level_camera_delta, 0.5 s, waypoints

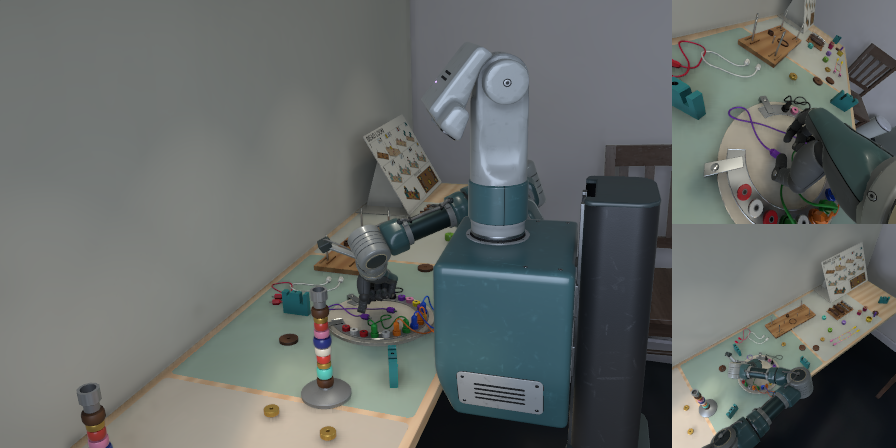R 29 665 1382, -16 98 7, 35 0 94, 10, tips 18 29 106, 18 64 108, 7 44 74, -10 41 66, -21 39 59. Base. Camera 699, -2 32 95, 100 6 0

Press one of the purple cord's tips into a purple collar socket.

R506485511501438503501t500499501i500500500m500500500r500500500l500500500
